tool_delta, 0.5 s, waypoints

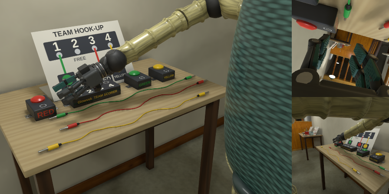R -307 417 901, -81 38 -46, 49 0 -87, 56. Camera 513, -1 43 90, 100 1 0

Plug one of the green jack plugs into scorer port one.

R523494510513500505470
